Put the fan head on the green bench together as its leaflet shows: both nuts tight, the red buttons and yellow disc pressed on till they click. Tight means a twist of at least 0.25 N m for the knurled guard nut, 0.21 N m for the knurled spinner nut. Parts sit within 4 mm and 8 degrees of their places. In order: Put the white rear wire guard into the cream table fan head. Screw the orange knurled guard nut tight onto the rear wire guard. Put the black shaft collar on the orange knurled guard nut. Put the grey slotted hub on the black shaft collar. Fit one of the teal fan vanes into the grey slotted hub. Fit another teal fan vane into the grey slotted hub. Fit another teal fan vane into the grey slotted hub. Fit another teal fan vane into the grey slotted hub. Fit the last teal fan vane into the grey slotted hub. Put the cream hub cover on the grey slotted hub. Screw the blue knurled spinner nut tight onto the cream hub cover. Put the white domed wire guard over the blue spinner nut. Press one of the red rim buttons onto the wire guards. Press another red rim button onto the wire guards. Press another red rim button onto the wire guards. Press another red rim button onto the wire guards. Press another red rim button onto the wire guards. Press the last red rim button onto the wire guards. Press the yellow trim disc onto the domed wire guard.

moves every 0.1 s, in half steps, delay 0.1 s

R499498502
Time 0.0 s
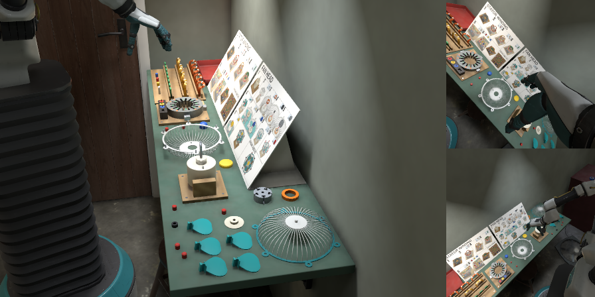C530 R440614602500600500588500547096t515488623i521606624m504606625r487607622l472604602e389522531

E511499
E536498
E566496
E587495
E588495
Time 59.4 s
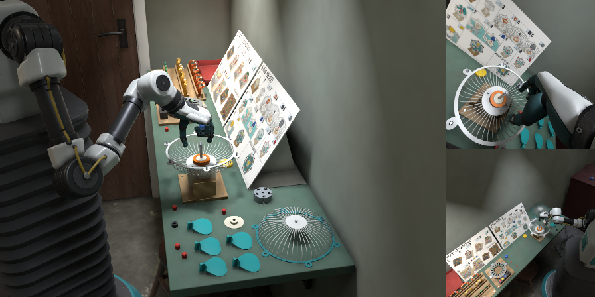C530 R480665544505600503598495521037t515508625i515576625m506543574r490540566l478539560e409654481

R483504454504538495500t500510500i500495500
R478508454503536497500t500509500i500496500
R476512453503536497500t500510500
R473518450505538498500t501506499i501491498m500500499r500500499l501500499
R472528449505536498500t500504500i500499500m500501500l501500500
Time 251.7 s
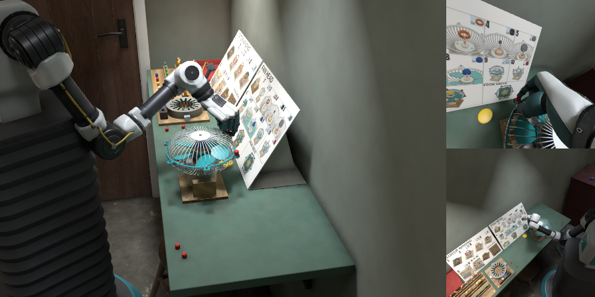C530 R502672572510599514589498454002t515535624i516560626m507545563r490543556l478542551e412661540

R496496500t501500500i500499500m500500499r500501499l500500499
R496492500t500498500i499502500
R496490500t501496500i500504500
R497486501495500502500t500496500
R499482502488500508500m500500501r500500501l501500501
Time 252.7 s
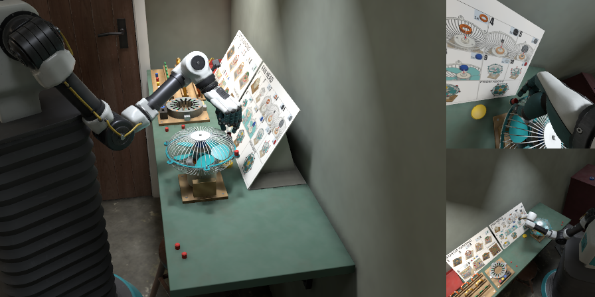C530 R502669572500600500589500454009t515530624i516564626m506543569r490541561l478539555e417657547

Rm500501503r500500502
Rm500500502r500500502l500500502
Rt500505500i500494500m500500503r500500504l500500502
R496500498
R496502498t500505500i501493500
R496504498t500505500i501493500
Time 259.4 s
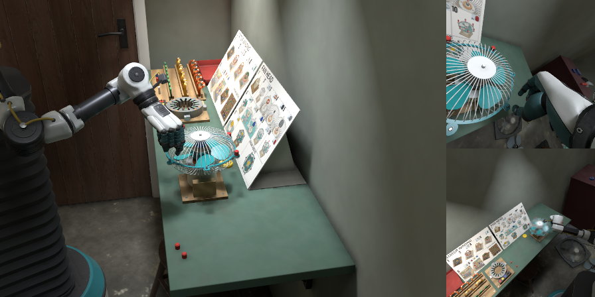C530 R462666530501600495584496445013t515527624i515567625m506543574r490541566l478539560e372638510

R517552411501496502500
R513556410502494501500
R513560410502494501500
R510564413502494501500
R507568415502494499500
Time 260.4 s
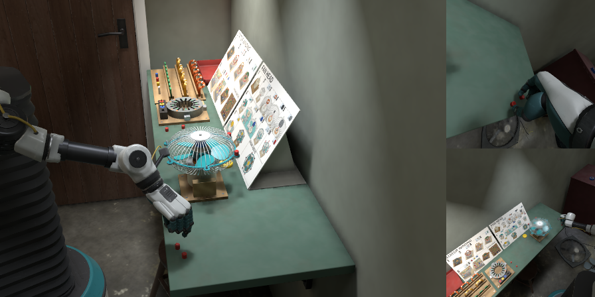C530 R468700484499600500589501455013t515527624i515567625m506543574r490541566l478539560e368628497

R497508495
hold
R497496503
hold
hold
hold
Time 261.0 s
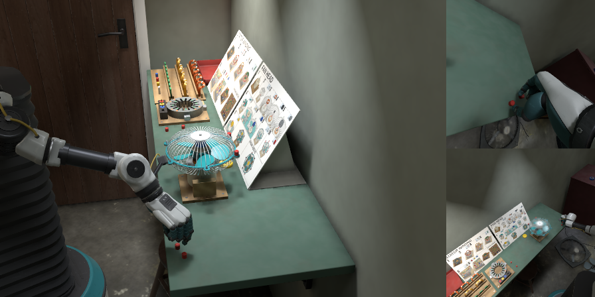C530 R468703482500600500590500456013t515527624i515567625m506543574r490541566l478539560e368630499

R499494504
hold
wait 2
R495508505
R492520506
R492522506
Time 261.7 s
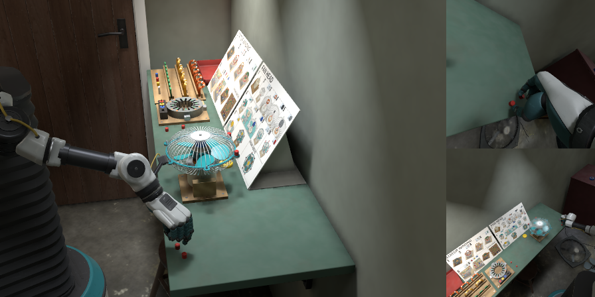C530 R468703483500600500590500456013t515527624i515567625m506543574r490541566l478539560e368631499

R495516505501500498500
R498508501
hold
hold
hold
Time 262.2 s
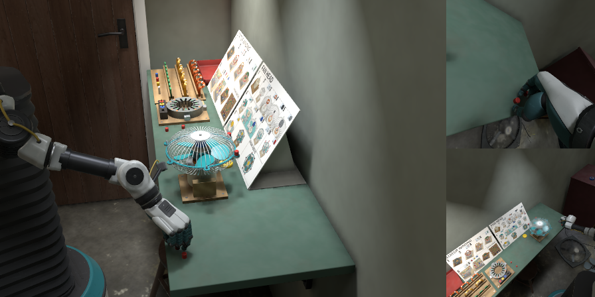C530 R467708483500600500590500456013t515527624i515567625m506543574r490541566l478539560e368634502

R497498503t500505500i500495500
R497500503
Rt500505500i500495500
Rt500505500i501495500
Rt500504500i501495500
Rt500504500i501495500
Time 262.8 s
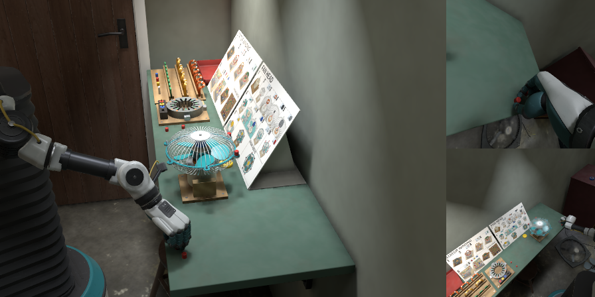C530 R467709483500600500590500456004t515533624i516560626m506543574r490541566l478539560e368635502

Rt500501499i500498499
Rt501506498i501494498m500500499r500500499l501500499
R498492501t501510496i501490496m500500497r500500497l501500497
R498484501t501512496i501489496
R498474501m500500497r500500497l501500497
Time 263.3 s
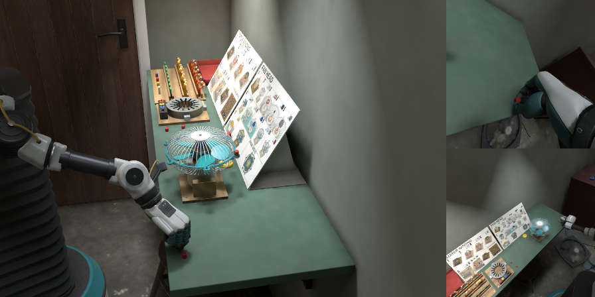C530 R467708483500600500590500456001t515535624i516558625m506544572r490540564l479539558e368634502

R497468503t501511497m500500497r500500497l501500497
R497476503i502490497m500500497
Rm500500497r500500497l500500498
Rm500500497r499500497l500500498
hold
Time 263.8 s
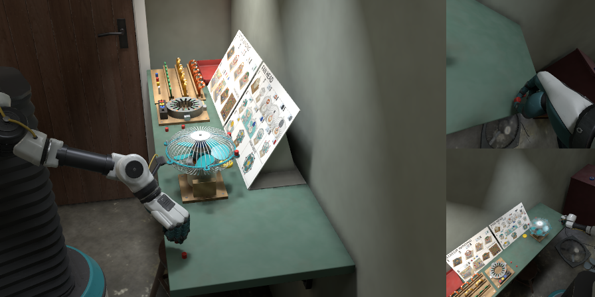C530 R467704483500600500590500456001t515535624i516558625m506544568r491540560l479539554e367630498

R500492506499498502500m500500497r500501498l500501498
R510476524499492502500
R521458543500482500500t502510497m500500497r500501498
R529446560499476502500
R535436568499472502500m500501498r499501499l500501499
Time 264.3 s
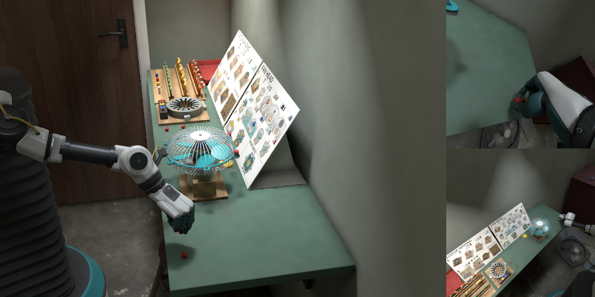C530 R471698489500600500594500465001t515535624i516558625m506544564r490541557l479540552e368629498

R539428569500468500500
R536428566500468500500
R533426567499468502500r500502499l500501499
R531424569500466500500
R529430575500468500500
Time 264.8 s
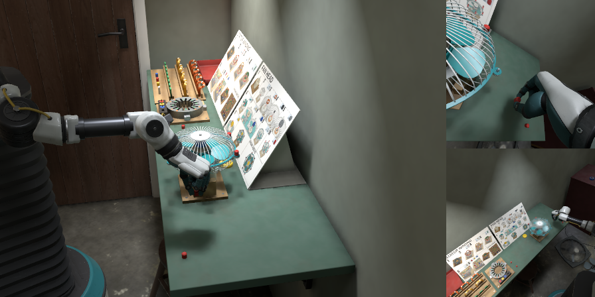C530 R481680508499600499600501494002t515535624i516558625m506545563r490543556l478541551e375625500

R524440577500470500500
R517458573502476501500
R510476559502482501500
R503490534502490501500
hold
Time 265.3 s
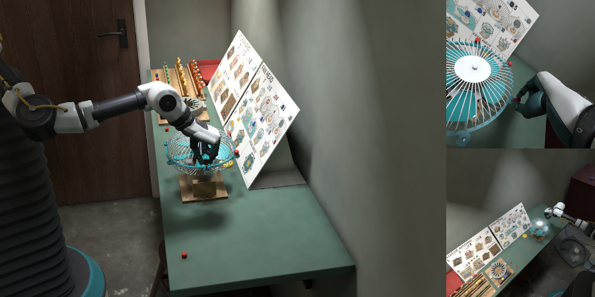C530 R486669525499600500599502517002t515535624i516558625m506545563r490543556l478542551e383627510

R498496499500500500500
hold
hold
hold
R496502501
R496506501501500498500
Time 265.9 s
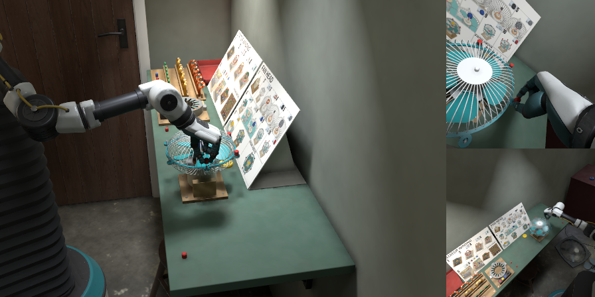C530 R487669526498600500599502517002t515535624i516558625m506545563r490543556l478542551e384628511

R498508501
R498506499
R498504501
R498504501
R496502501
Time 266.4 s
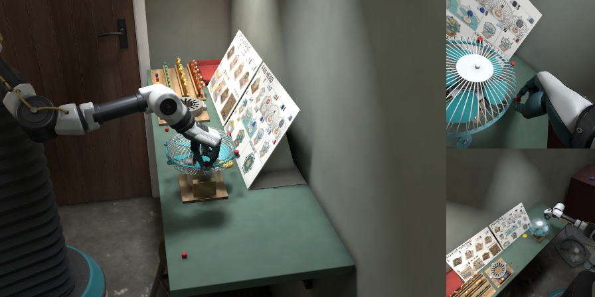C530 R486671526499600500599501517002t515535624i516558625m506545563r490543556l478542551e383629511

hold
R498496501
Rt503510497
Rt503508498i501491497
Rt500503499i500497499
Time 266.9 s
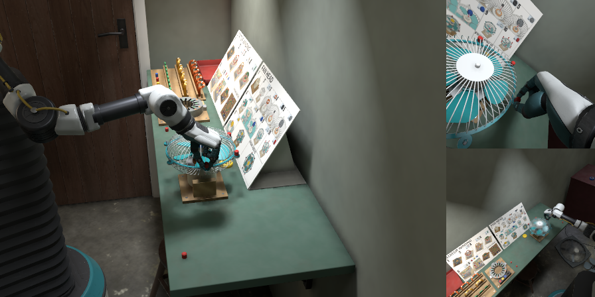C530 R486672525499600500599501517002t516535624i516558625m506545563r490543556l478542551e383629511

R498494501499500498500t499499500i500501500
R498492501t499497500i500503500
R496488501t500496500i500504500
R496482501
R498480499i499503500m500500502r500499502l500499501
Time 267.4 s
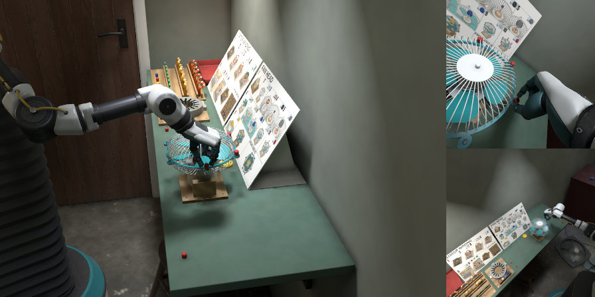C530 R486671525500600500599500517007t515531624i516562625m506545563r490543556l478542551e383629510

R498486499t500499500m500497504r500496504l501498505
R498492501m500500505r500499505l500499504
Rm500498506r500499503l501498504
Rm500502505r500501504l500499504
Rt500504500i500495500m500500507r500499506l501499505
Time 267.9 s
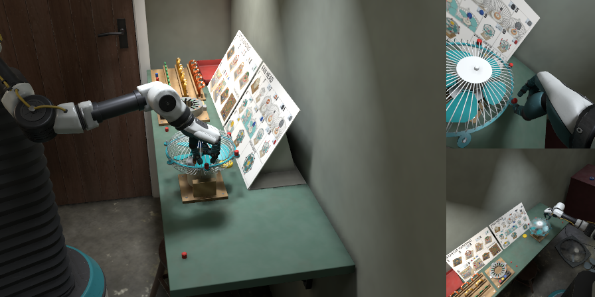C530 R486669525500600500599500517009t515530624i515564626m507543569r490541561l478539555e383628510

hold
R498498501t500504500i501495500
R498502501t500504500i501494500
R498506501i501495500
R498506501t499504500i500494500
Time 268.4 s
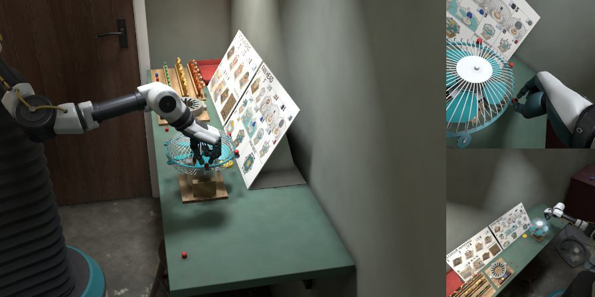C530 R486670525500600500599500517001t515535624i516557626m507544575r490540566l479539560e383628510

R498506501t500504500i500499500
R496510501t500502500i500497499
R496514501t501506498i501493497m500500498r500500498l500500498
R496516501i501491497m500500497r500500497
R496518501l501500497
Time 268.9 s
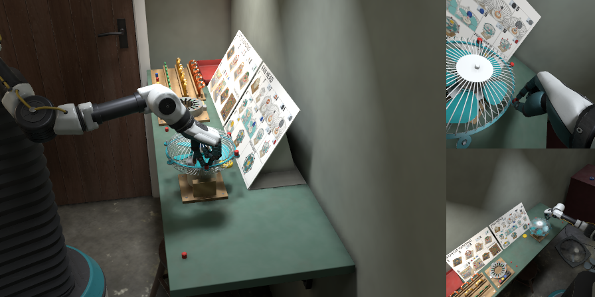C530 R487671525501600500599499517000t515536625i516555626m507544574r490540565l479539559e383629511

R496522501i501493498m500500497r500500497
R499498502500500500500t502506498m500500497r500500497l501501498
R496498501
Rt501507498i501492497m500500497r500501498l500501498
R495500503499500502500
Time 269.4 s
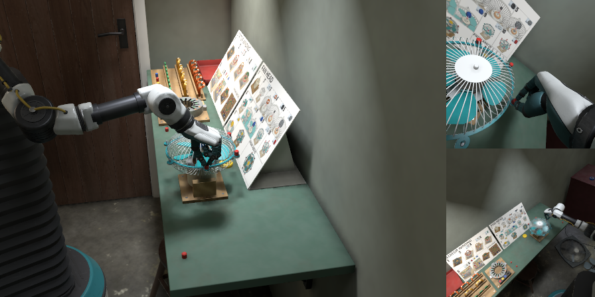C530 R487670525502600500599498517000t515538624i516553625m507544569r490540561l479540556e383629510

Rt501505499
Rt501505499i501494498
hold
R493490494501502502500t501503499i500497499m500500501
R492474483501504502500t501497500i500504500m500500502r500500502l500500502
R491488458499510502500t500489501i498512501m500500506r500499505l500500503
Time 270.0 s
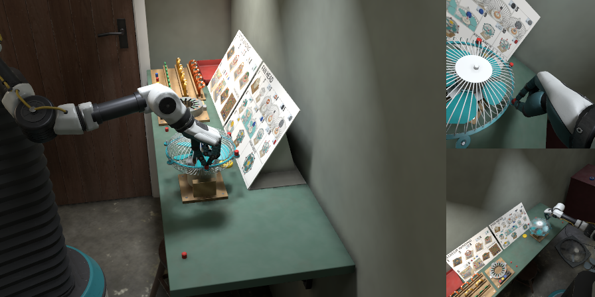C530 R487670525500600500599500516000t515539623i517552625m507544568r490541560l479540555e383628510

R487522434501516502500t500488501i498514501m500500503l500500503
R485550421501522502500m500500502r500499503
R483558418501524502500m499500502r500500502l500500502
R482560422499524502500t500499500
R480558424498524499500
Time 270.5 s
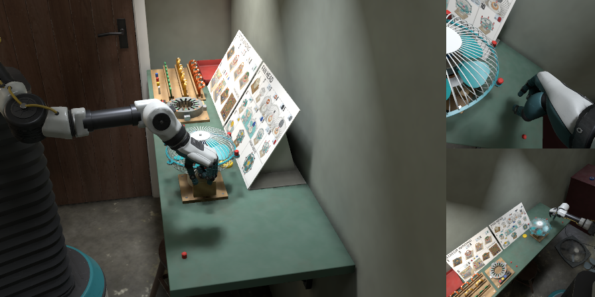C530 R484677507498600501600502501012t515527624i515566626m507544572r490540565l479540558e379625503

R475558427498522499500m500500501l500499501
R471558425498522499500
R468556422499522498500
R468552422499520498500
R469544431499518498500
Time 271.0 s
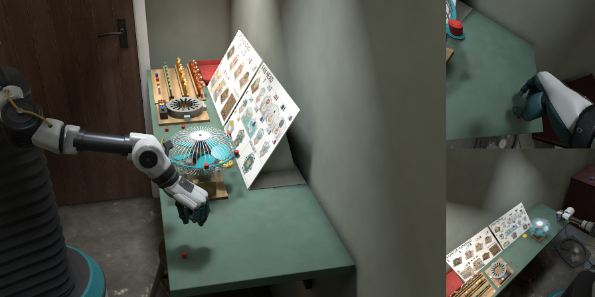C530 R478694486498600501598502480013t515527624i515566626m506544574r490540566l478539560e376627503

R476534452499516498500
R483522472498510499500
hold
R498496501
hold
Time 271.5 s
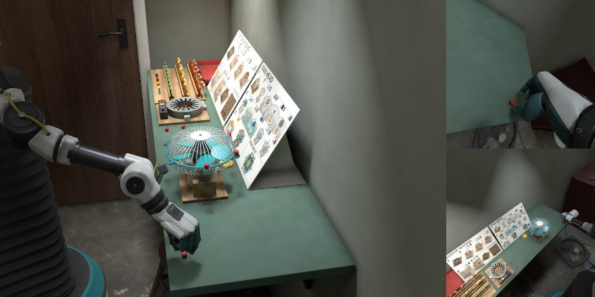C530 R473703474499600501595501469013t515527624i515566626m506544574r490540566l478539560e376630505

hold
hold
hold
R495494505
hold
hold
